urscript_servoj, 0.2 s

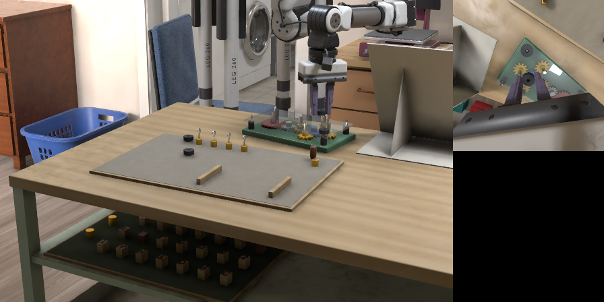R joints -34 99 84 101 -100 -94 -60, 725 -147 94, 0 0 -100, -13 -99 0, 25. Torso joints 608. Base. Camera 2339 -992 604, -89 33 -32, 35 94 -1
servoj([-0.6001, 1.7243, 1.4693, 1.7603, -1.7384, -1.6356, -1.0473])
rq_move(198)
set_torso([0.608])
set_base([0.000, 0.000, 0.0000])

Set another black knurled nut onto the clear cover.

servoj([-0.7447, 1.7114, 1.4615, 1.8376, -1.7316, -1.6334, -1.1271])
rq_move(255)
set_base([0.000, 0.000, 0.0001])
